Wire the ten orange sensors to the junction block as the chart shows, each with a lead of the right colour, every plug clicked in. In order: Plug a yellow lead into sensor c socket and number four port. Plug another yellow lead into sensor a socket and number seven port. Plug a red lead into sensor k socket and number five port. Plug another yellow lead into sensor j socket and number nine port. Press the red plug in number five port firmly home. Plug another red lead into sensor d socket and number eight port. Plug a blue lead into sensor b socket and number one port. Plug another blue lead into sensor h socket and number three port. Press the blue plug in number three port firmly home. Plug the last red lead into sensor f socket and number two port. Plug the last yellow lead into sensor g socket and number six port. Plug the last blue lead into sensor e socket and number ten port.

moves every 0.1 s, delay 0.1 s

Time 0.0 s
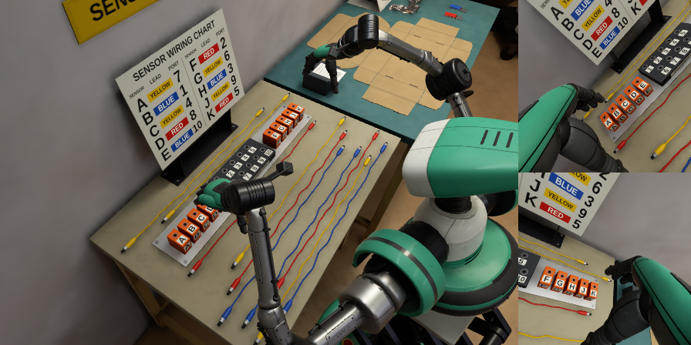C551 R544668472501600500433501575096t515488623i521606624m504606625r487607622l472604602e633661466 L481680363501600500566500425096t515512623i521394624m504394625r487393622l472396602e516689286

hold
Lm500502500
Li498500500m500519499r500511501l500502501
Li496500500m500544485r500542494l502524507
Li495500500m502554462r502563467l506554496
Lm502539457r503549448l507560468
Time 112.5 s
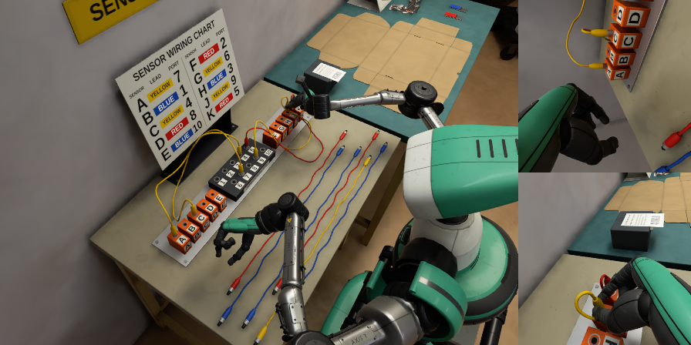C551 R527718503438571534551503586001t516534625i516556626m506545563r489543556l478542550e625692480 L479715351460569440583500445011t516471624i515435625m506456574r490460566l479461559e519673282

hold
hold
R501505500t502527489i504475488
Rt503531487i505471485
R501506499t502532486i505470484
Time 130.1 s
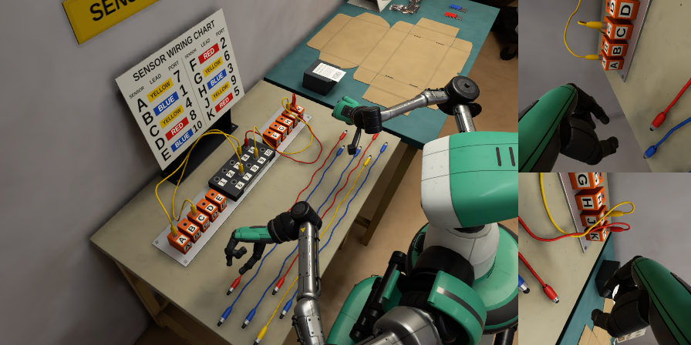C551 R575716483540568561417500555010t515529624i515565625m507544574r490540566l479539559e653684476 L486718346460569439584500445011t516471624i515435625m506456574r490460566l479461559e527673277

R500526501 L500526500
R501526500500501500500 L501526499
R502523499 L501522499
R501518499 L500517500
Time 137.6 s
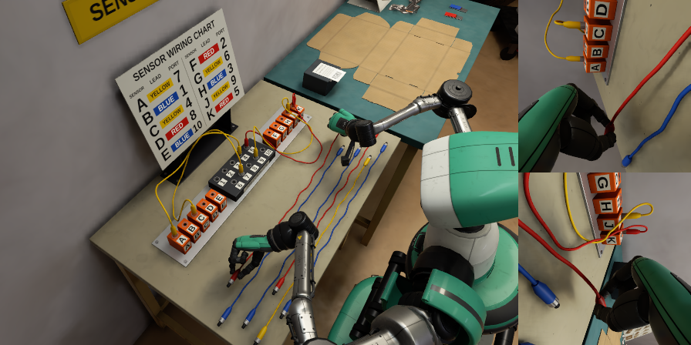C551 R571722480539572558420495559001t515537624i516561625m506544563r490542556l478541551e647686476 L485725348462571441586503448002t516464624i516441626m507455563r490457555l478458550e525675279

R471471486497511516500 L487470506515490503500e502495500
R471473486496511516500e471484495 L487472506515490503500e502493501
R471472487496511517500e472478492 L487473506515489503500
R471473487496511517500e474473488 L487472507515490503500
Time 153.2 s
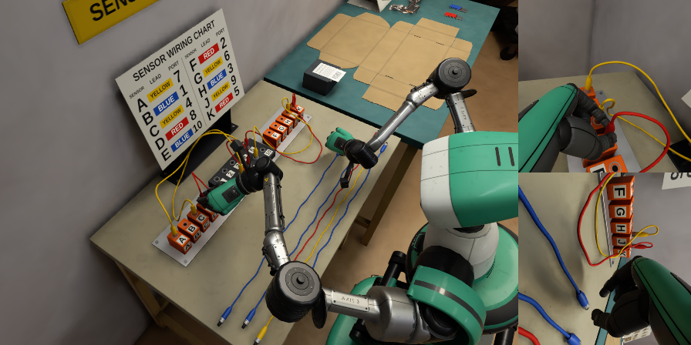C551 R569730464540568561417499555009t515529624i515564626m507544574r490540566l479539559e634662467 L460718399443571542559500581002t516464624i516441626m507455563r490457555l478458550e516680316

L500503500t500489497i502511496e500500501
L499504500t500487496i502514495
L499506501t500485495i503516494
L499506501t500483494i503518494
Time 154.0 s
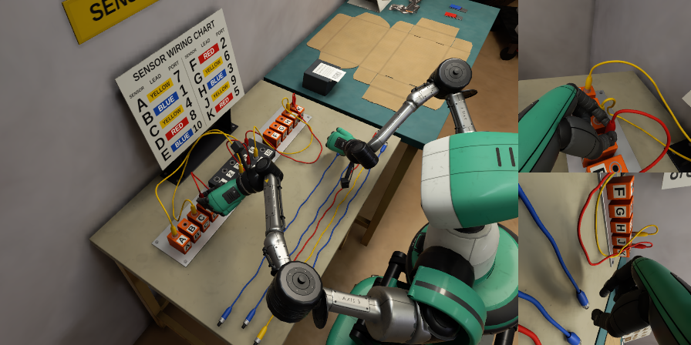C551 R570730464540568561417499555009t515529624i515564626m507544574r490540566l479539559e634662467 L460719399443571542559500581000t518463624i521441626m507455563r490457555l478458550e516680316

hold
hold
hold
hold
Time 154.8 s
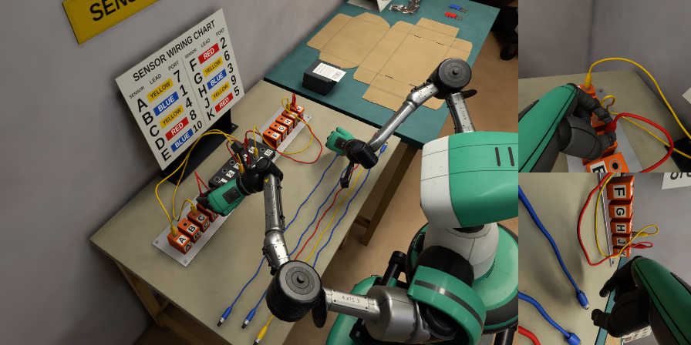C551 R570730464540568561417499555009t515529624i515564626m507544574r490540566l479539559e634662467 L460719399443571542559500581000t516463623i518441626m507455563r490457555l478458550e516680316

L500506499t505472487
L500507500i505530485
L499508500
L499508501
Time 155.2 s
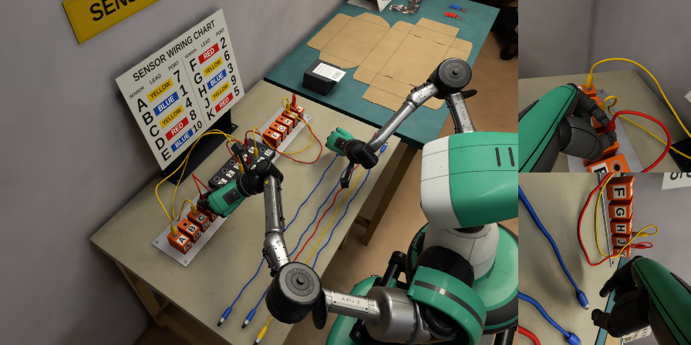C551 R569730464540568561417499555009t515529624i515564626m507544574r490540566l479539559e634662467 L460720398443570542559500581000t518463624i516441626m507455563r490457555l478458550e516680316

L499509501
L499510502
L499511502
L499512502t501472487
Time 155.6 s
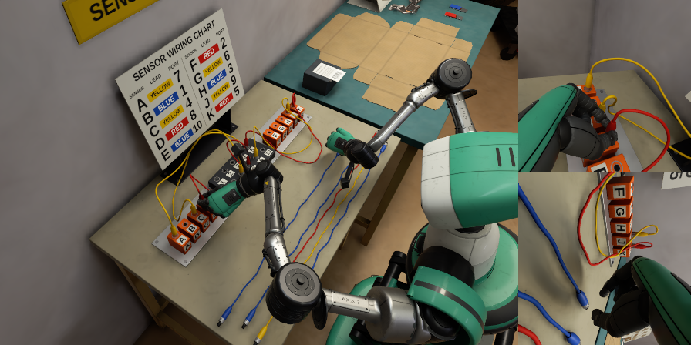C551 R570730464540568561417499555009t515529624i515564626m507544574r490540566l479539559e634662467 L460720399442570542559501581000t519463624i516442625m507455563r490457555l478458550e516681316

L499513502
L499513502
L499514502
L498515502
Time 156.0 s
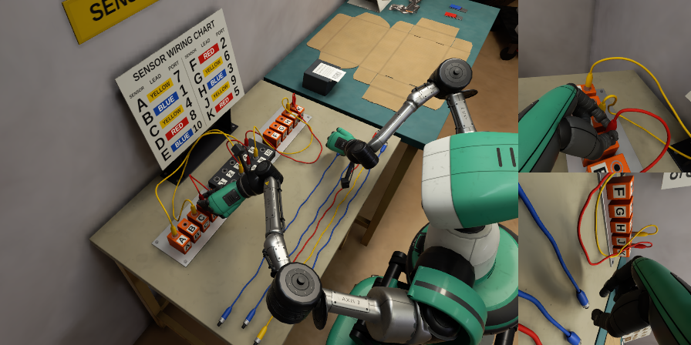C551 R570730464540568561417499555009t515529624i515564626m507544574r490540566l479539559e634662467 L460721399442570542559501581000t520463624i516442625m507455563r490457555l478458550e516681316

L498516502
L498516503
L498517503
hold
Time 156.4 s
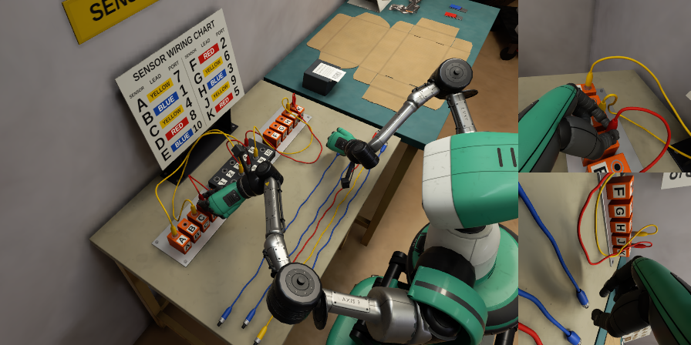C551 R570730464540568561417499555009t515529624i515564626m507544574r490540566l479539559e634662467 L460721399442569542559501581000t522463623i516442625m507455563r490457555l478458550e516682316

hold
L498510502499500497500
L499505502
L499502502
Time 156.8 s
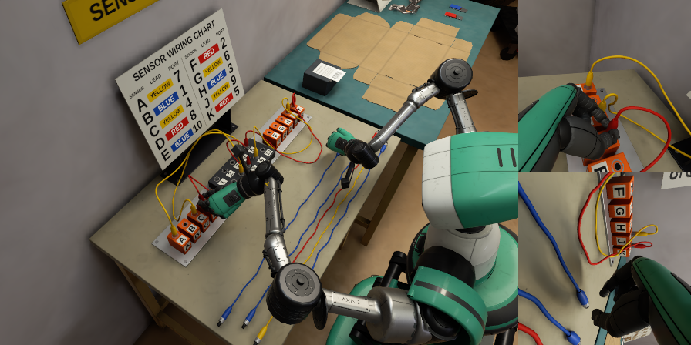C551 R570730464540568561417499555009t515529624i515564626m507544574r490540566l479539559e634662467 L460721399442570542559500581000t522463623i516442625m507455563r490457555l478458550e516682316

L499499502
hold
hold
hold
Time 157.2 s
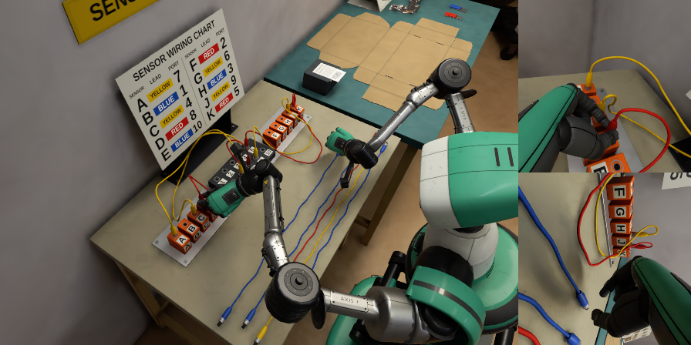C551 R569730464540568561417499555009t515529624i515564626m507544574r490540566l479539559e634662467 L460721399443571541559500581000t520463624i516442625m507455563r490457555l478458550e516681317

L501502502
L502504502
L502505502e501498500
L501507502
L501508502
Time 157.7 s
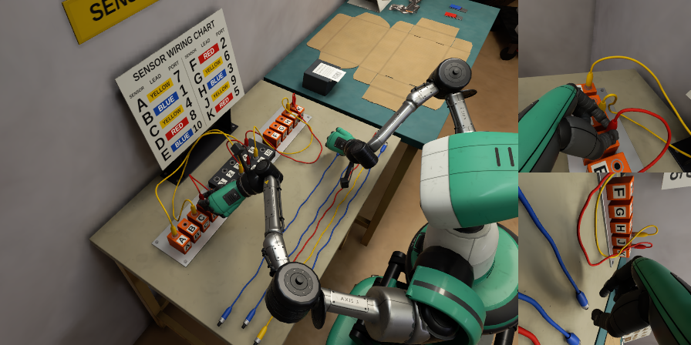C551 R569730464540568561417499555009t515529624i515564626m507544574r490540566l479539559e634661467 L460721399443571541559500581000t520463624i516442625m507455563r490457555l478458550e516680317

L501509502
L500510502
L500512502
L500513502
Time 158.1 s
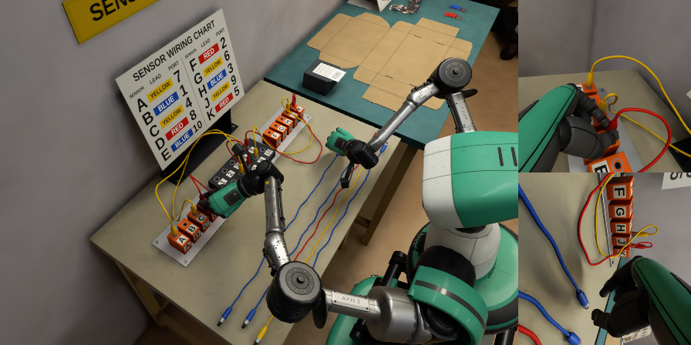C551 R570730464540568561417499555009t515529624i515564626m507544574r490540566l479539559e633661467 L460721399442570542559500581000t521463623i516442625m507455563r490457555l478458550e516681317

L500514503
L499512503
L499513503
L498514503
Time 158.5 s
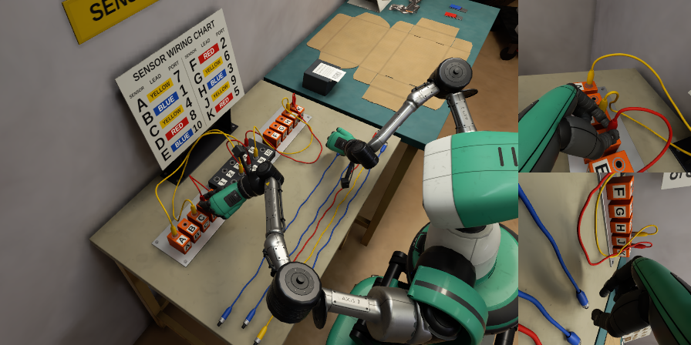C551 R570730464540568561417499555009t515529624i515564626m507544574r490540566l479539559e633661467 L461722399442570542559500581000t522463623i516442625m507455563r490457555l478458550e516681317

L498515503
hold
hold
L498509503
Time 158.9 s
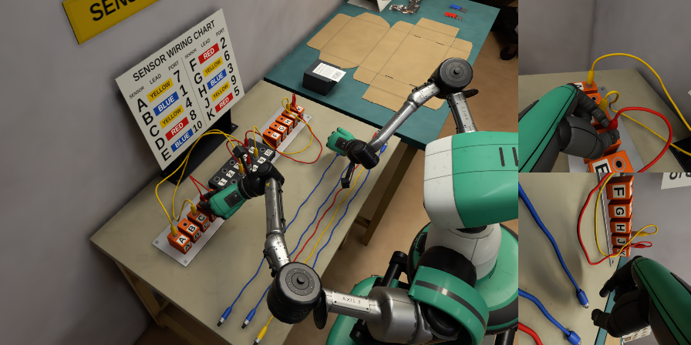C551 R570730464540568561417499555009t515529624i515564626m507544574r490540566l479539559e633661467 L461722399442570542559501581000t522463623i516442625m507455563r490457555l478458550e516682317

L498503502
L497499502
L497497502
L498497502
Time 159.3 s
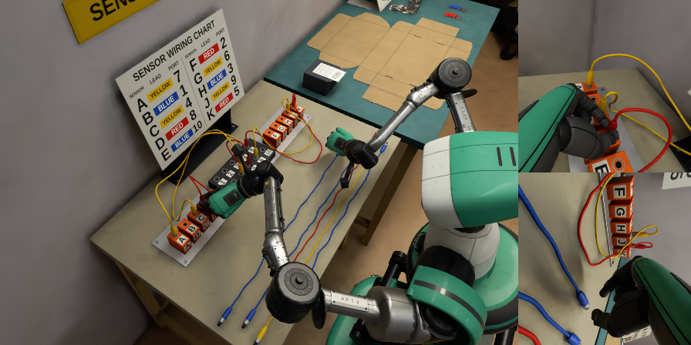C551 R569730464540568561417499555009t515529624i515564626m507544574r490540566l479539559e634661467 L460722399443571541559500581000t520463624i516442625m507455563r490457555l478458550e516681317

hold
hold
L500500500t500485494i503516494
L501501500t501500500i500501500
Lt500501500i500499500
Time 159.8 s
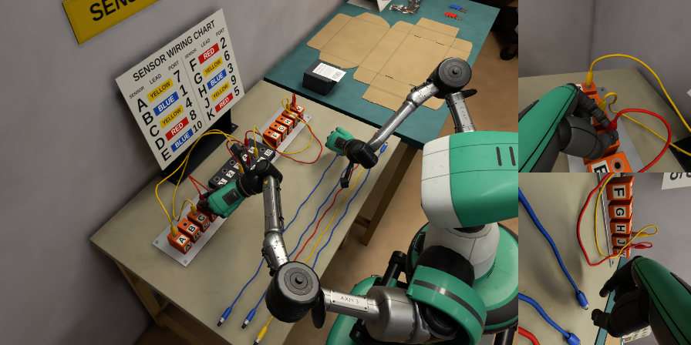C551 R569730464540568561417499555009t515529624i515564626m507544574r490540566l479539559e634661467 L460722399443571541559500581000t521464624i516442625m507455563r490457555l478458550e516681316

Lt500501500i500499500
L500500500t499501500i500499500
L501498499t499502500i499498500
L506492496t497506500i499495499m500502503r500502504l500501503
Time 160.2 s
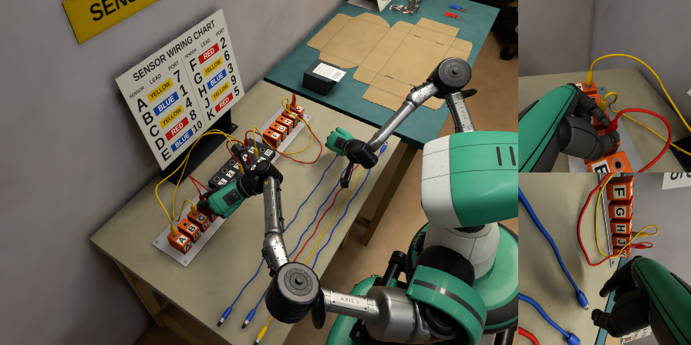C551 R569730464540568561417499555009t515529624i515564626m507544574r490540566l479539559e634661467 L461721399443571542559500581004t520466624i515439626m507455563r490457555l478458550e516681316

L512484491t496505500m500501503r500501503e501490492
L517472487i500498500m500501507r500502507l501502506e502486488
L519463486499500500500t497501500m500499505r500501504l500501503e504482485
L517453487m500500503
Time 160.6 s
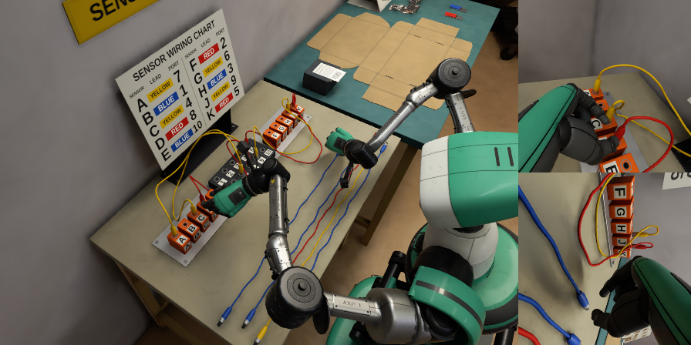C551 R569730464540568561417499555009t515529624i515564626m507544574r490540566l479539559e634661467 L466711394443571541559500581010t516471624i515435626m507456569r490459562l478460556e517676311

L514451487497501499500m500500502r500500502l500500502
L509466484491505498500m500500502
L505483481486509497500r500500502
L503498479484511497500m500500502r500500502l500500502
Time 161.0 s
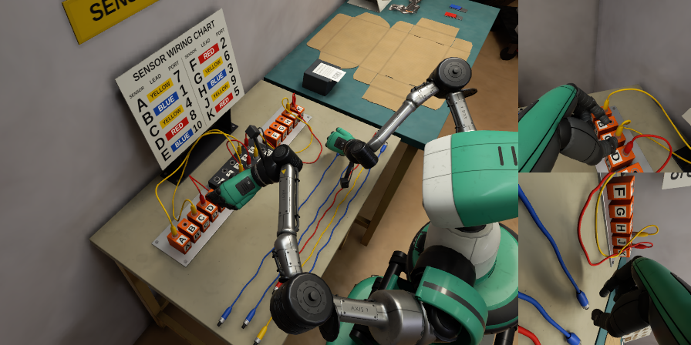C551 R569730464540568561417499555009t515529624i515564626m507544574r490540566l479539559e633661467 L471697388448577537565507576010t515471624i515435626m507456571r490459564l478460558e519670305

L503503479484511497500m499500502
L503505480483511497500l501500501
L503506481483511497500m500500502r500500501l501501501e504497482
L502506481483511497500e505496481
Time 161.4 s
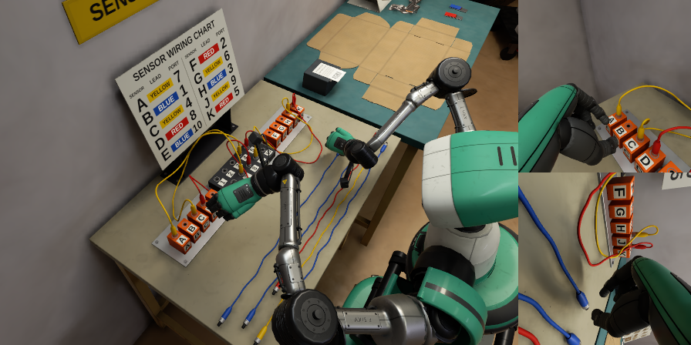C551 R569730464540568561417499555009t515529624i515564626m507544574r490540566l479539559e633661467 L472699379456586526576520562010t515471624i515435626m506456573r490459566l479461559e520670298

L502506481483511497500
L503505480484511497500
L503506480484511497500
L503506480484511497500
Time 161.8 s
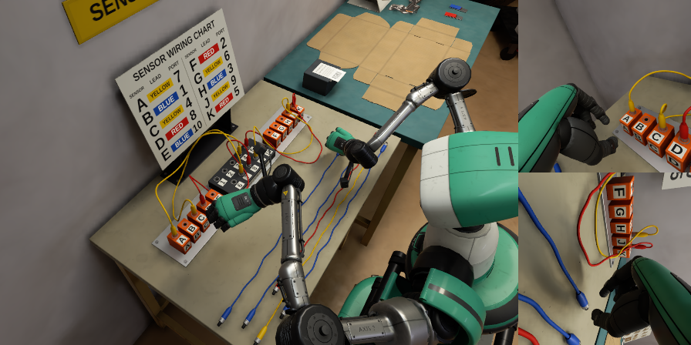C551 R569730464540568561417499555009t515529624i515564626m507544574r490540566l479539559e634661467 L474702371463592512586529543010t515471624i515435626m507456574r490460566l479461560e522670290

L503507481483511497500
L503507481483511497500
L503506481483511497500
L503506481484511497500
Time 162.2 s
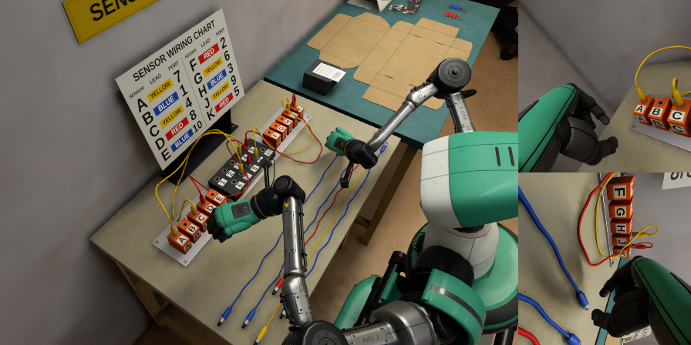C551 R569730464540568561417499555009t515529624i515564626m507544574r490540566l479539559e634661467 L475705362468594495592533521010t515471624i515435626m507456574r490460566l479461560e524671284

L503507481484511497500
L503507481483511497500
L504507481483511497500
L504507481484511497500
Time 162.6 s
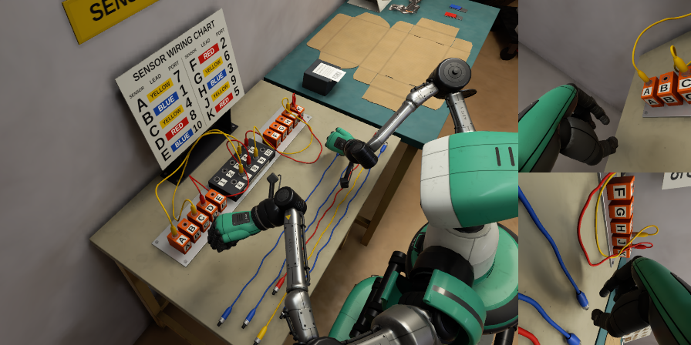C551 R569730464540568561417499555009t515529624i515564626m507544574r490540566l479539559e634661467 L476708354470593478595531499010t515471624i515435626m507456574r490460566l479461560e526673278

L503507481484511497500e507503484
L503507480483511497500
L504507481483511497500
L504507481484511497500
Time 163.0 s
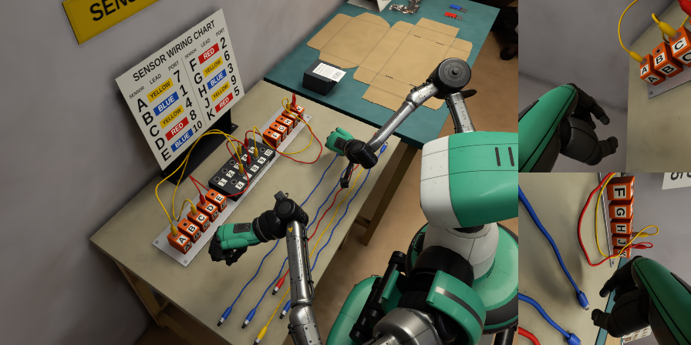C551 R569730464540568561417499555009t515529624i515564626m507544574r490540566l479539559e634662467 L478710346469588464595525479010t515471624i515435626m507456574r490460566l479461560e528674274

L504508480484511497500
L504512479484511497500
L504517479484511497500
L504525479485510497500
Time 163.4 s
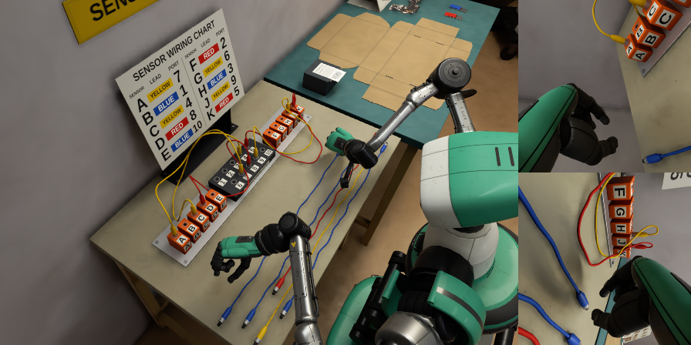C551 R569730464540568561417499555009t515529624i515564626m507544574r490540566l479539559e634662467 L479715337465578449590513458010t515471624i515435626m507456574r490460566l479461560e531680266

L504532479487508498500
L504533481489506498500
L503528484492505498500
L503522488494504499500
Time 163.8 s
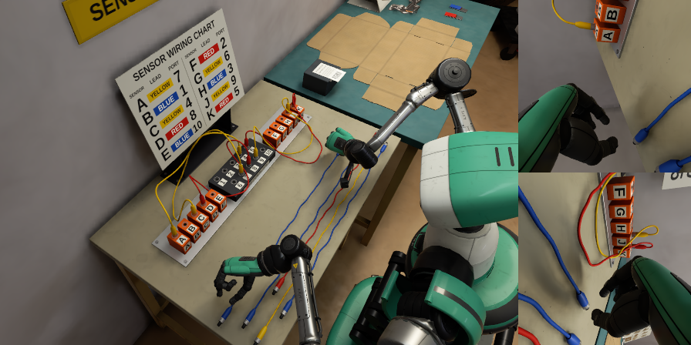C551 R569730464540568561417499555009t515529624i515564626m507544574r490540566l479539559e634662467 L481727329462571440585502448010t515471624i515435626m507456574r490460566l479461560e535687260

L502517491496503499500
L501509496498502500500
L501503499499501500500
L501500500
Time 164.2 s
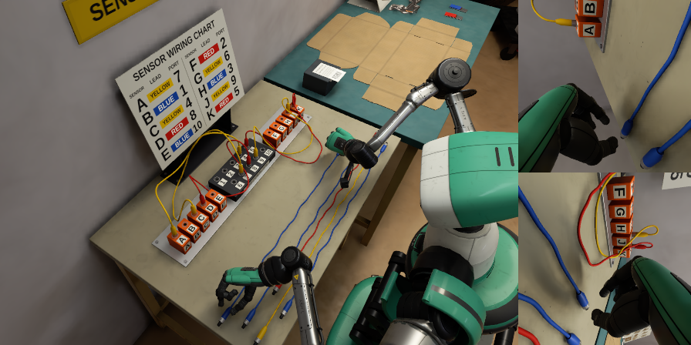C551 R569730464540568561417499555009t515529624i515564626m507544574r490540566l479539559e634662467 L481731326460568439584500445010t515471624i515435626m507456574r490460566l479461560e536690258

hold
R500501500 L500501500
R500507499 L499507500
R501513499500499500500 L499513500
R500516500 L500516500500499500500
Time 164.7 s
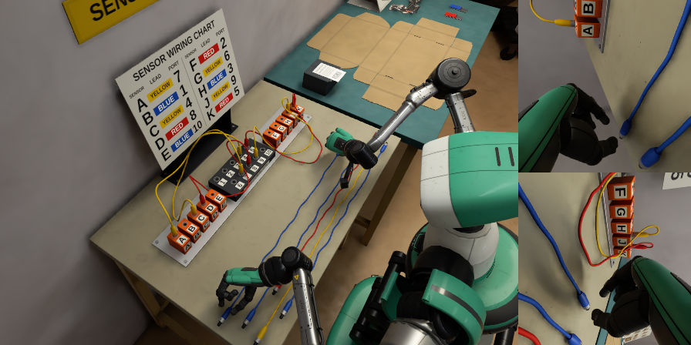C551 R569732464540568561417499555009t515529624i515564626m507544574r490540566l479539559e632662467 L481733326460568439584500445010t515471624i515435626m507456574r490460566l479461560e536690259

R500516500 L500515500
R500513500 L500511500
R501509500 L500508500
hold
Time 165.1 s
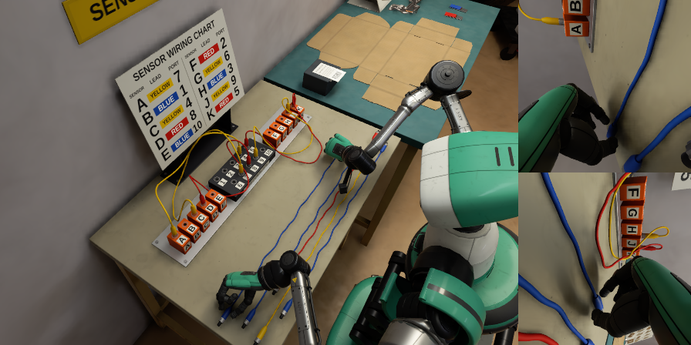C551 R569738464540568562416499555009t515529624i515564626m507544574r490540566l479539559e630664467 L481739326461568438584500446010t515471624i515435626m507456574r490460566l479461560e535691259

L500501500
R500501500 L500501500
hold
Rt501502501i500496500 Lt500498501i500503500
Rt501504501i501494500 Lt501496500i501506500
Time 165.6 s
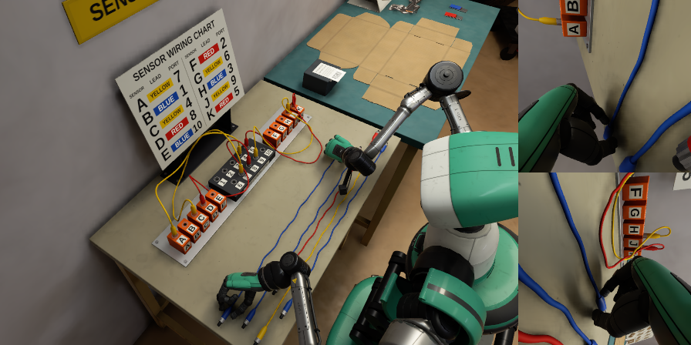C551 R569738464540568562416499555009t514530624i515564626m507544574r490540566l479539559e630664467 L481739326461568439584500446010t514471624i515435626m507456574r490460566l479461560e535691259

Rt501505500i501493500 Lt501495500
Rt501507499i501492499 Lt501494500i501507500
Rt501507499i501491499 Li501508499
Rt500501500 Li501509499
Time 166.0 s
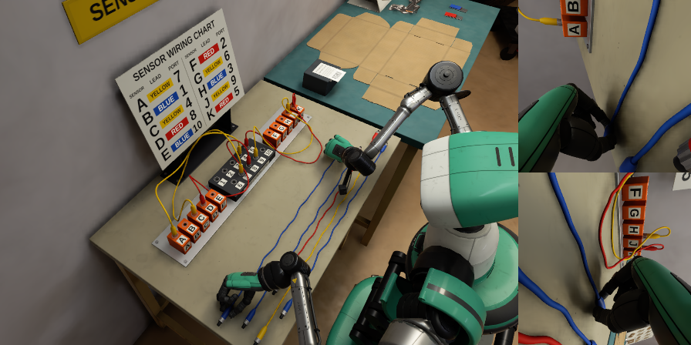C551 R569738464539568562416499554002t515535625i515560627m507544574r490540566l479539559e630664467 L481739326460568439584500446003t515466625i515440627m507456574r490460566l479461560e535691260

Rt501507497i502489496 Lt501495498i502508497
Rt502515494i503481492m500500497r500500497l500500498 Lt502487495i503515494m500500497r500500497l500500498
Rt503522491i505477489l501500497 Lt502479492i504522491l501500497
Ri504477490m500500497r500500497 Lt502478491i504523490m500500497r500500497
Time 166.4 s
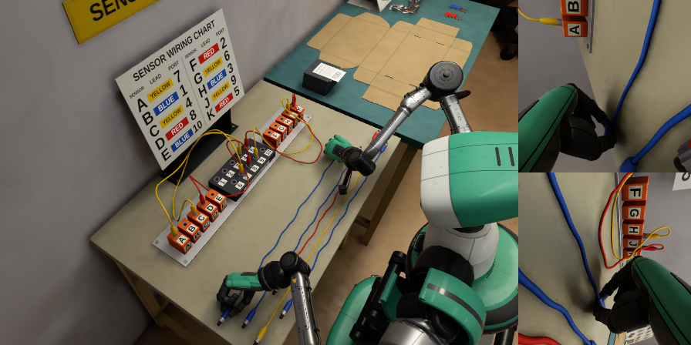C551 R569738464539568562416499555000t515535624i516558626m507544572r490540563l479539557e630664467 L481739326460568439584500446001t515465624i516441626m507456572r490460564l479461558e535691259

Ri504478491m500500497r500500497l501501497 Lt503479492m500500497r500500497l501499497
Rm500500497r500500497 Lm500500497r500500497
Rm500500497r500500497l500500498 Lm500500497r500500497l500500498
Rt503519493m500500497r500500497l500500498 Lm500500497r500500497l500500498
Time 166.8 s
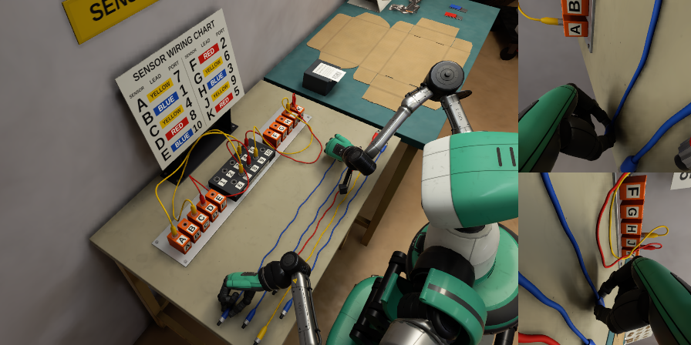C551 R569737464539567563416498555000t514537623i520558626m507544568r490540560l479540554e630664467 L481739326460568439584501446000t515464624i517442626m507456568r491460561l479460555e535691260

hold
R500503499t505519493i500477490m500500497r500501498l500501498 L500501500m500500497r500499497l500499498
R500495498 L501493501
R499483497499500500500 L501482502m500500497r499499498l500499498
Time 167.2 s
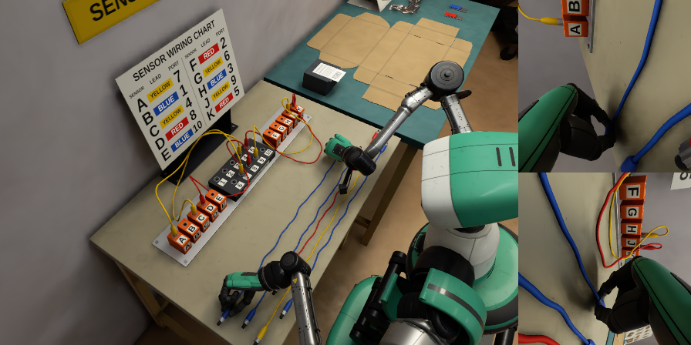C551 R569737464540568562416499555000t514536624i519558626m507544564r490541557l479541552e631664467 L481738326461568438584500446000t515464624i518442626m507456565r491459557l479460552e535691259

R494466496500501502500t506517494i501481492m500501498r499501499l500501499 L500466504502499501500t503482493i501519492m500499498r499499499
R489458494499503505500t505511497i499487495 L500457506505497502500t503489496i500513495m500499498l500499499
R478459492497505509500t505509498i499489496r500501499 L495459508510493502500t503491497i501511496r500498499
R467465489494507514500r500501499 L489466510513490502500i502510497
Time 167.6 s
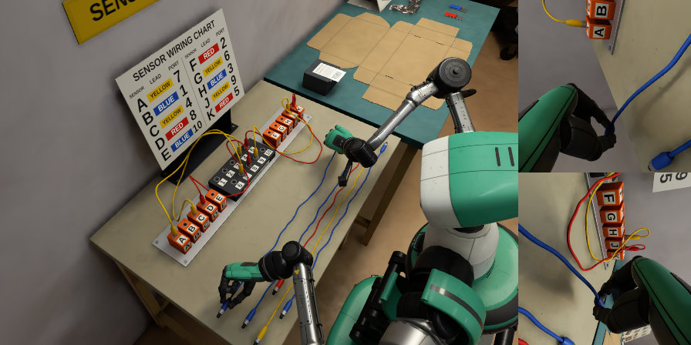C551 R565722461537572559419494558002t517534624i516558626m507545563r490542556l478542551e632659465 L481723329462572442586505450002t516466624i516442626m507455562r490458556l478459551e535688260

R460469488493509516500t502511497i501491497r500502499 L485470512515489502500t502489497
R460470488492509516500t500511497 L486471512516489503500t501489497
R461470487492509516500e480491487 L487471511517489503500
R461470487493509517500t500512496i502489496e480491486 L487472511516489503500
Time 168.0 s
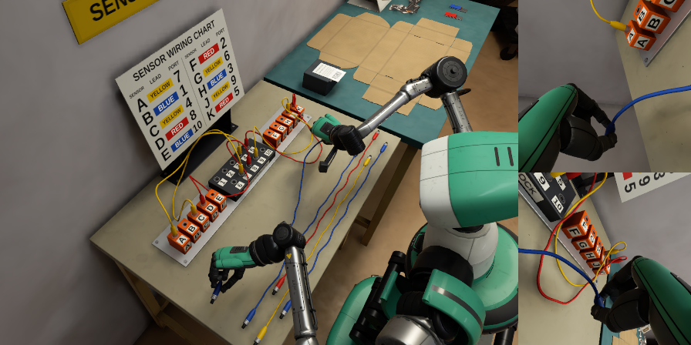C551 R548710456526584546429484569002t518535625i516558626m507545563r490543556l478542551e625656461 L475712334468582453593518467002t516465624i516442626m507455562r490457556l478458551e532683265

R461470487493509517500t500510497i502490497 L487472511516490503500
R461472488493509517500t500512496i502488496 L487472511516490504500
R462475488493509517500t500514495i502485495 L487473511516489504500
R463478488493509517500t500512496i502487496 L487475511516489503500
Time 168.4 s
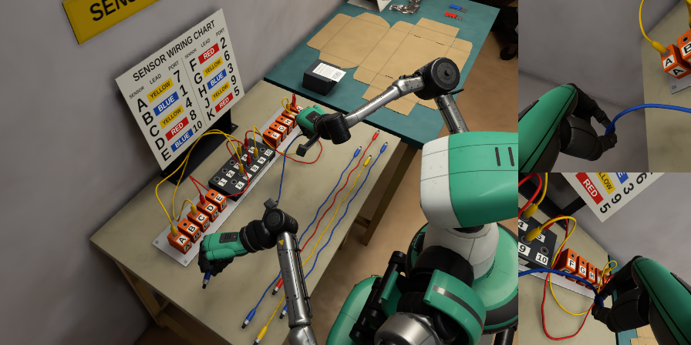C551 R532699450511593535444477579001t517535624i516558626m507545563r490543556l478542551e616654455 L469701339469590468595528486002t516465624i516442626m507455562r490457556l478458551e530679269

R464483488493509517500t500514495i502485495 L487478511516489503500
R464486488493509517500t500516494i503483493 L487481510517489503500
R465491488493509516500t501518493i504481492 L488486510517489503500
R465495489493509517500t501520492i504479491 L488489510516490503500
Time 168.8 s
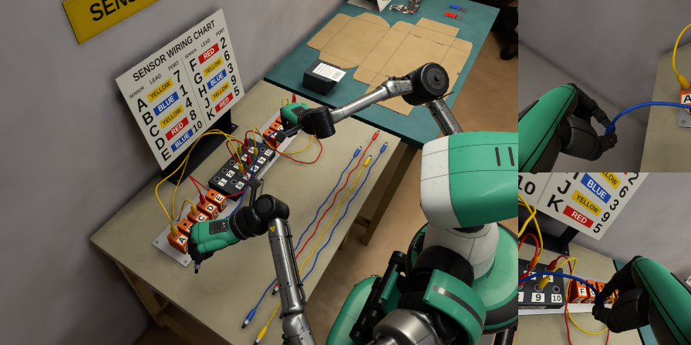C551 R516693445493597525460475588001t517535624i517558626m507545562r490543556l478542551e607655448 L464694344470594485594532509002t516465624i516442626m507455562r490457556l478458551e527676273

R466498489493508517500t501522492i503479491 L489494510516490503500
R467500489493508517500t502521492 L489497510516489503500
R467501488492509517500t505521492i500478490 L489499509516489503500
R466501488492509517500 L489500509516489503500e497498507
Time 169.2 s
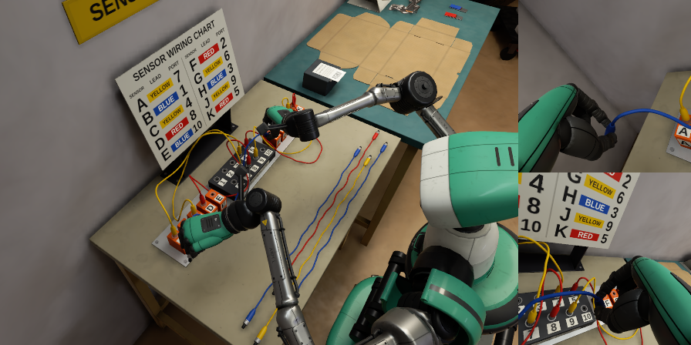C551 R502693440474595516478477595000t513536624i518558626m507545562r490543556l478542551e598658443 L459692349467594501590531530002t516465624i516442626m507455562r490457556l478458551e526676277

R466501488493509517500 L489501509516489503500e498498505
R467501488493509517500t505521492i504479492 L490500510516489503500
R467502488493509517500 L490501509516489503500
R467502488493509517500 L490501510516490503500
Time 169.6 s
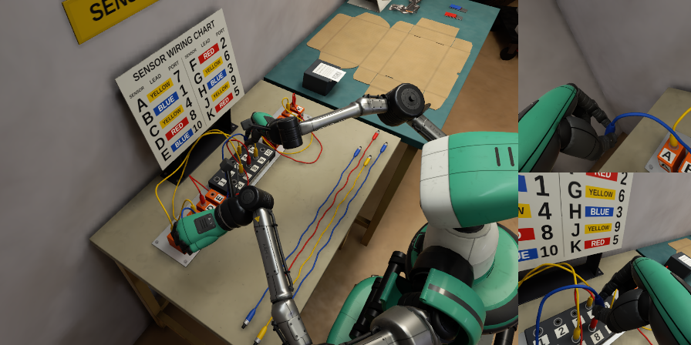C551 R487694435454588511495484599001t516535624i516558626m507545562r490543556l478542551e590663435 L455692353462591517583526550002t516465624i516442626m507455562r490457556l478458551e524675279

R466501488493509517500 L489502509516489503500
R466503488493509517500e478524476 L489501510517489503500
R468511488493508516500e477532476 L490501510517489503500
R471524490494508514500e481536477 L490501510516490503500
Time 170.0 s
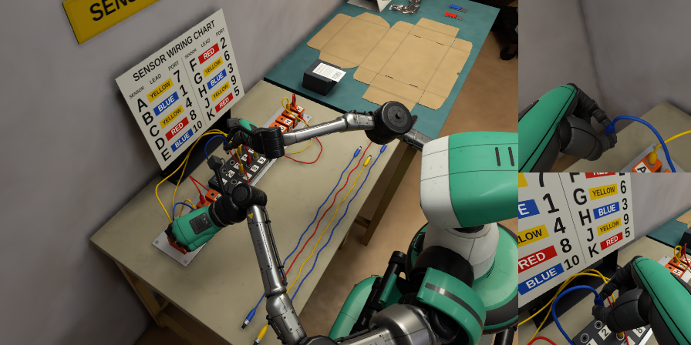C551 R473696430437577510510495599001t517535624i516558626m507545562r490543556l478542551e581672424 L450693358454583531573515567002t516465624i516442626m507455562r490457556l478458551e523676283

R481534493496505510500e487530488 L491501509514491503500
R491540497 L492500508513492503500
R498537500500500502500t501518493i503482492 L494500507511493502500
R501533500500500501500t501512496i502488495 L495501506509493501500t500490497
